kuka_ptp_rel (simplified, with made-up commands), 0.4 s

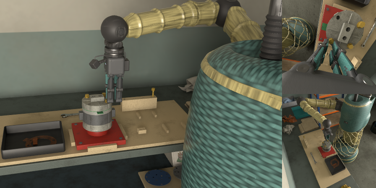R joints 109 37 82 121 105 85 20, 589 -37 179, 0 1 -100, 88 -48 0, 15. Torso joints 552. Base. Camera -247 658 642, 66 -65 -38, -69 -72 3

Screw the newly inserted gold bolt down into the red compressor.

PTP_REL {A1 2.81, A2 -1.34, A3 -2.85, A4 0.51, A5 1.67, A6 -2.77, A7 39.22}
GRIP(7.2)
